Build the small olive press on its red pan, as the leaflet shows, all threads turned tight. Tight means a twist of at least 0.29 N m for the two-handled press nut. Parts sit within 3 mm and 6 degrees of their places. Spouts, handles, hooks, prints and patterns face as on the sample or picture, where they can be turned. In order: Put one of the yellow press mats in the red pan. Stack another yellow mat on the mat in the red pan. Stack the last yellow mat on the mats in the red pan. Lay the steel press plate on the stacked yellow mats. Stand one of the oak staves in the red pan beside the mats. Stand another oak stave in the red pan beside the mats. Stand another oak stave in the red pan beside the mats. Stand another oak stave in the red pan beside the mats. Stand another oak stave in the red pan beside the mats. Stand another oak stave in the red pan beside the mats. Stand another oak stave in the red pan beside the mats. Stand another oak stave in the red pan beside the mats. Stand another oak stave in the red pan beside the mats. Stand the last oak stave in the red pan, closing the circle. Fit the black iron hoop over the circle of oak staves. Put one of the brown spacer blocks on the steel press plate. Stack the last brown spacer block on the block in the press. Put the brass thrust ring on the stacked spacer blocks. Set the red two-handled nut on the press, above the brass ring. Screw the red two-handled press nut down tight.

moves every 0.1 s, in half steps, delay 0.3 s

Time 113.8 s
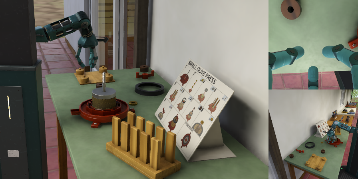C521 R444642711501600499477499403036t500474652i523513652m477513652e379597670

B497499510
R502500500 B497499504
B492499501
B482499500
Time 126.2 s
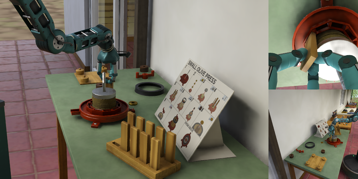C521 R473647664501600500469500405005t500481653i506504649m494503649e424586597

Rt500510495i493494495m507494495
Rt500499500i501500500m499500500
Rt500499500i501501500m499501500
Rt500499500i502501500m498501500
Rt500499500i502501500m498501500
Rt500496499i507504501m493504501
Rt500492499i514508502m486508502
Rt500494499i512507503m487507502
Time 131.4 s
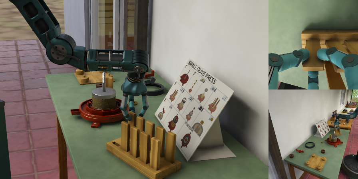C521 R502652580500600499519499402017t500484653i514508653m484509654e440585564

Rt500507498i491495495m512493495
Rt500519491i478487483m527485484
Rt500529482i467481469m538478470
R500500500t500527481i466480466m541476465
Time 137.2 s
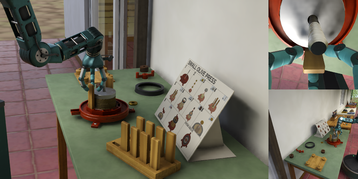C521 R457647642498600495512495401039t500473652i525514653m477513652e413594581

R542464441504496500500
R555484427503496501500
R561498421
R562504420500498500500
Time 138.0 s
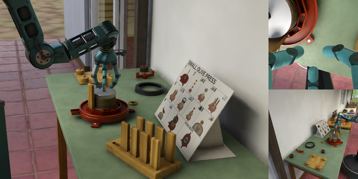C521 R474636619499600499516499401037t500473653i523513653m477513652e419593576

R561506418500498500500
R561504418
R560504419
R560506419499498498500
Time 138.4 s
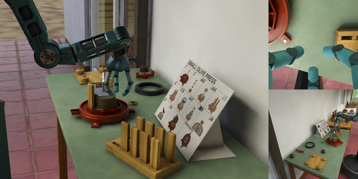C521 R486637604499600499517499401037t500473653i523513653m477513652e426592572

R558508420
R556510421
R547512433
R534510450501498497500
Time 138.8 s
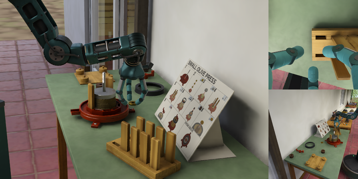C521 R501639584499600500518500402037t500473653i523513653m477513652e437587566

R521506472
R508502491
hold
hold
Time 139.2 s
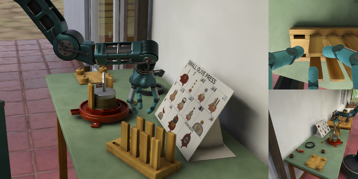C521 R510641571500600500519500402037t500473653i523513653m477513652e447581560

hold
R500522500
R500544500500498500500
R500548500
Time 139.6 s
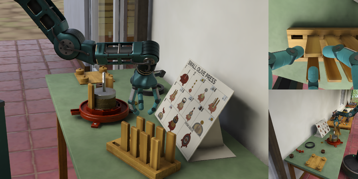C521 R510641570500600500519500402037t500473653i523513653m477513652e448580560

R500542500
R499526498
R500508500500500500500
hold
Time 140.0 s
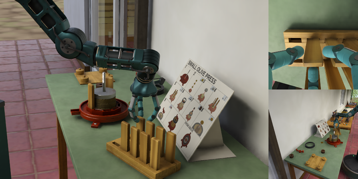C521 R510649570500600500520500402037t500473653i523513653m477513652e449579560

R500498500
Rt500503500i497498500m502499501
Rt500505500i495497500m503498501
Rt500505500m504498500
Rt500505500i495497500m505497500
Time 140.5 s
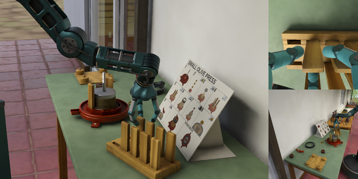C521 R510652570500600500520500402037t500473653i523513653m477513652e450578559

Rt500505500i495497500m505497500
Rt500505500i495497500m505497500
Rt500505500i495497500m505497500
Rt500505500i495497500m505497500
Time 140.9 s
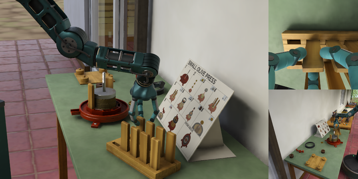C521 R510652570500600500520500402028t500478653i519511653m480512653e450578559

Rt500506499i499500499m501499499
Rt500506499i500500499
Rt500506497i491495496m510494495
Rt500516491i476486485m527485484
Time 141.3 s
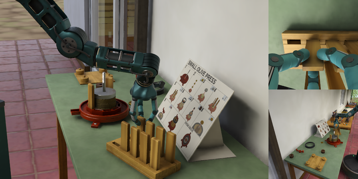C521 R510652570500600500520500402016t500484653i514508653m484509654e450578559

Rt500526482i466480472m539478469
Rt500528480i466480468m541476465
R500496500i469482470
R501484502
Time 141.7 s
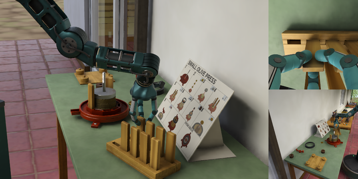C521 R510652570500600500520500402012t500488652i511506652m484509653e450578559

R501470502t500523483
R500466500
R498470501
R498482501
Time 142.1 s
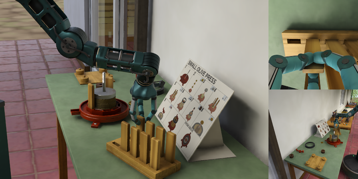C521 R510651570500600500520500402005t500494649i506503650m484509653e450578559

hold
hold
hold
R496494525500506500500
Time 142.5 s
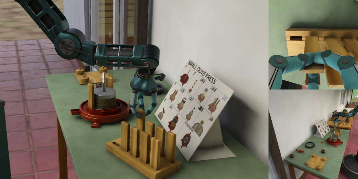C521 R510645570500600500520500402005t500494649i506503650m484509653e449579560

R490488554500514500500
R483484582500520500500
R478482598500524500500
R476484606500526500500
R475488605500528500500
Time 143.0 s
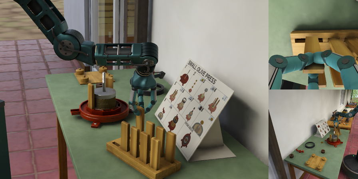C521 R510644574500600500516500401005t500494649i506503650m484509653e446581562

R475490605500528500500
R474490603502526499500
R474490603502526499500
R474490603500528500500
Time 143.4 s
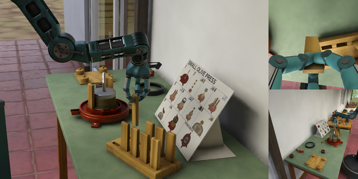C521 R504640598500600499495499400005t500494649i506503650m484509653e439586571

R472490604500528500500
R470492603502526499500
R469496601502526499500
R467500595502526499500
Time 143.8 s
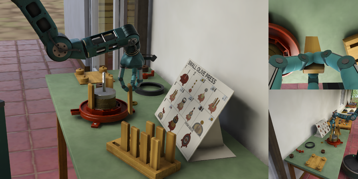C521 R499638621500600499475499403005t500494649i506503650m484509653e434587580

R472502576502520499500
R481506550502514499500
R492504526502508499500
hold
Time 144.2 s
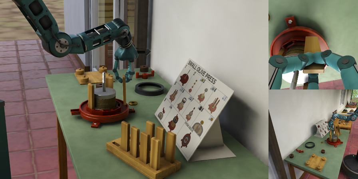C521 R492637643500600499456500410005t500494649i506503650m484509653e431586589

hold
hold
hold
hold
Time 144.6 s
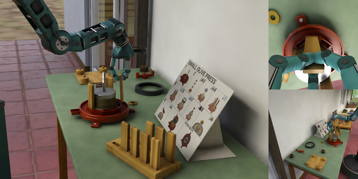C521 R490638650500600500450500413005t500494649i506503650m484509653e430585593

R490506503495498507500
R484512505491498512500
R488516503493498508500
R494518501
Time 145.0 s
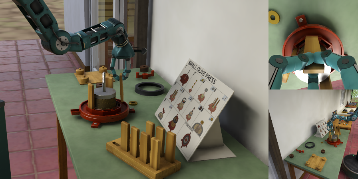C521 R489638650500600500450500413005t500494649i506503650m484509653e430585593

R498518501498500501500
R500520500
R500524500
R499528498
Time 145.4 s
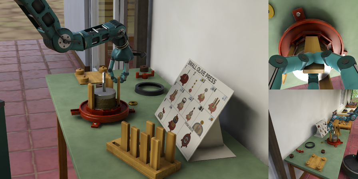C521 R487642651494600495452493413005t500494649i506503650m484509653e431584595

R499518498
R500506500
hold
hold
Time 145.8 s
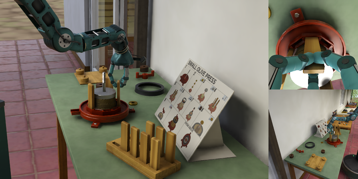C521 R487647650494600495451493413005t500494649i506503650m484509653e432583595

Rt500522484i470483471m541476465
Rt500513490i479488481m532481476
Rt500495499i499500496m512493492
Rt500482503i515509502m496502498
Rt500479504i518510503m493504499
Rt500480504i519511504m492504500
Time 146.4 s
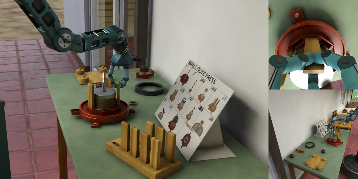C521 R487647651494600495451493413005t500493649i506503649m483510653e432583595

Rt500492502i510506503m495503501
Rt500500501i502501501
R500496500t500503500i498499500m501500500
R500472500
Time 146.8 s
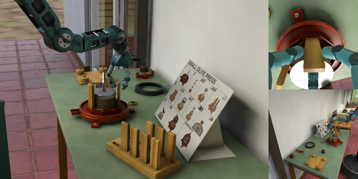C521 R487647650494600495451493413038t500471652i524514652m477513652e432583595

R501450495
R510448466503506498500
R523460431505514497500
R530478409503514498500
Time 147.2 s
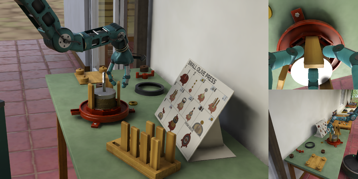C521 R487645651494600495451493413037t500473653i524514653m477513652e432584595

R532494400501512497500
R533502398499510498500
R532504396499510498500
R532502396499510498500
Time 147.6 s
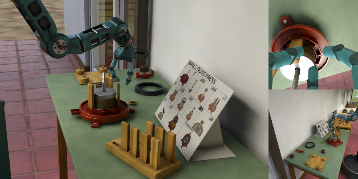C521 R492636635496600499444497417037t500473653i523513652m477513652e430587587

R530502397500510500500
R530504397500510500500
R530504397499510498500
R530502397499510498500
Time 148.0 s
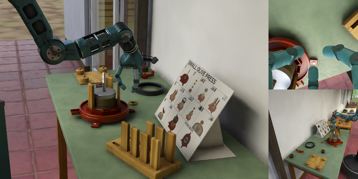C521 R499636612498600499438498422037t500473653i523513652m477513652e429590578

R530504397499510498500
R529504395499510498500
R528506396499510498500
R530510400499510498500
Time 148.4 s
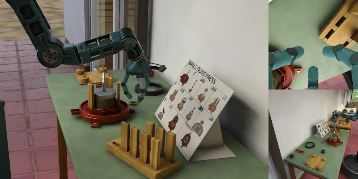C521 R506637589498600500432499427037t500473653i523513652m477513652e430590570

R528514405499510498500
R524514426500508500500
R518512451500506500500
R509508479
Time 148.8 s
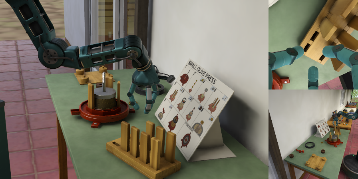C521 R513639567499600500426499432037t500473653i523513652m477513652e434588562

R501502495
hold
hold
R501524502499500498500
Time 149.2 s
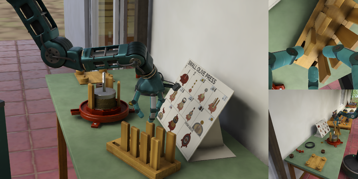C521 R516641557499600500424500435037t500473653i523513652m477513652e438586558

R501546502
R500550500
R500542500
R500524500
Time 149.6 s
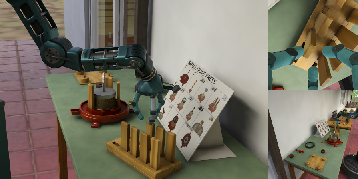C521 R516645558500600500424500435037t500473653i523513652m477513652e438586558

hold
R500500500
hold
Rt500503500i498499500m502499500
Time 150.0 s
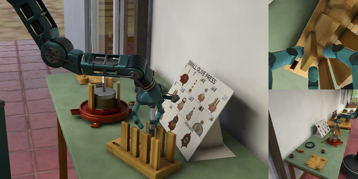C521 R516652558500600500424500435037t500473653i523513652m477513652e438586558

Rt500506500i496498500m504498500
Ri496498500
Rt500506500i496498500m504498500
Rt500506500i496498500m504498500
Rt500506500i496498500m504498500
Rt500506500i496497500m504498500
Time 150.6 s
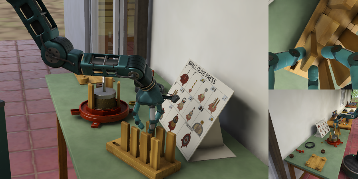C521 R516652558500600500424500435031t500477653i521512652m479512652e438586558

Rt500500499i498499500m501500500
Rt500512494i485492492m515492492
Rt500524486i472484480m528484480
R500498500t500532478i465480469m535480469
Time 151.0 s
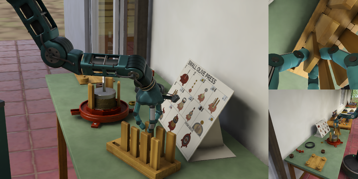C521 R516652558500600500424500435020t500484654i517510653m483510653e438586558

R500484500t500533478i470483474m530483474
R500470500i476486479m524486479
R498466501t500535477i478486481m522486481
R498468501i478486482m522486482
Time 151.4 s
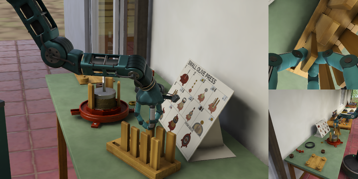C521 R516652558500600500424500435006t500481653i506504647m494504647e438586558

R500480500i479486482m521486482
Rt500536476i479485481m521485481
Ri479485481m521485481
Ri480484482m520484482
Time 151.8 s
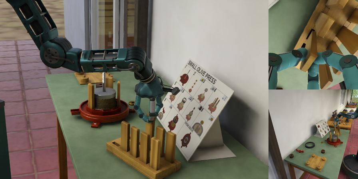C521 R516645558500600500424500435006t500481653i506504648m494504647e437587558

R498498504500498500500i480484482m520484482
R486490520500490500500i480484482m520484482
R473480541500482500500t500536475i481483482m519483482
R459470565500472500500i481483482m519483482
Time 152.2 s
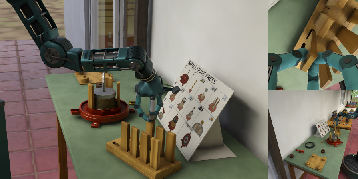C521 R516645558500600500424500435006t500481653i506504648m494504647e437587558

R449464580501466502500i481483482m518483482
R445460585501464502500t500537475i482483483m518483483
R445458585501464502500i482482483m518483483
R445460585501464502500i483482483m517482483
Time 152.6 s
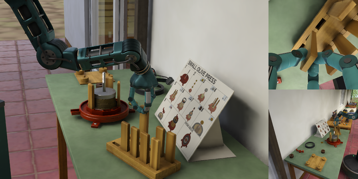C521 R511640566500600500433500425006t500481653i506504648m494504647e433589561

R445460585501464502500t500537474i483482483m517482483
R445458585503464501500i483482483m517482484
R444460583501464502500i484482484m516482484
R443460581501464502500i484482484m516482484
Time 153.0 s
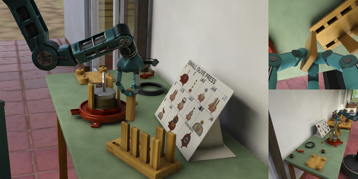C521 R498632585500600500456500410006t500481653i506504648m494504647e427592566

R444460583502464503500i484482485m516482485
R444460583502464503500i485482485m515482485
R442460584504462502500t500538473i485482485m515482485
R442464584504464502500i486481485m514482485
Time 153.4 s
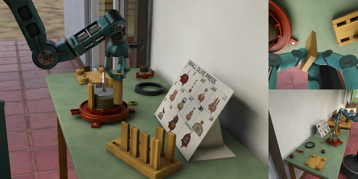C521 R484621605500600500486500401006t500481653i506504648m494504647e424592572

R445466585504464502500i486481485m514481486
R445470585504464502500i486481486m514481486
R446476582504464502500i487481486m513481486
R450488577502462503500t500538472i487481486m513481486
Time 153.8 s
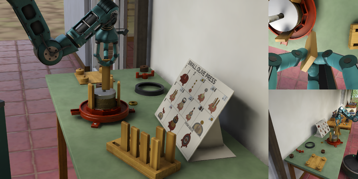C521 R472613624499600501514501401006t500481653i506504648m494504647e425591579

R455502574504462502500i488481486m512481486
R461520569505464504500i488481487m512481487
R468538560504464502500i488481487m512481487
R476558553504462500500i489481487m511481488
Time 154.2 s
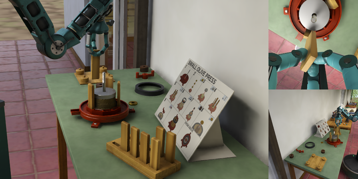C521 R460609642497600502542503409006t500481653i506504648m494504647e427588588

R483576547504464500500i489480488m511481488
R493588536501466497500t500539472i490480488m510480488
R505590525498468492500i490480488m510480488
R509568516498474492500t500539471i490480488m509480488
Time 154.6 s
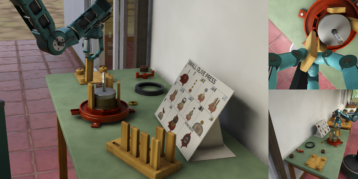C521 R454620655495600503565506425006t500481653i506504648m494504647e426586595

R510542506499484494500i491480488m509480489
R507518500500492496500i491480489m509480489
Ri491480489m509480489
Ri491480489m509480489
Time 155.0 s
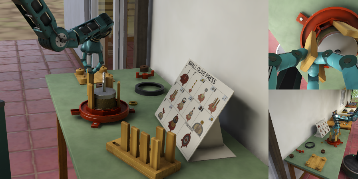C521 R454636660498600501580502440006t500481653i506504648m494504647e426584599

Ri491480489m509480489
R500502500i491480489m508480489
R506510494499502498500i491480489m508480489
R510518490i491480489m508480489
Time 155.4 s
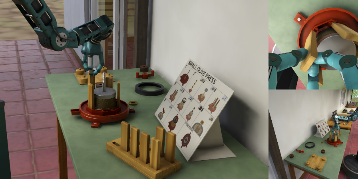C521 R455638660500600501582500442006t500481653i506504648m494504647e426584600

R508518493i492480489m508480490
R503516498i492480489m508480490
R502516499i492480489m508480489
R500518500i492480489m508480489
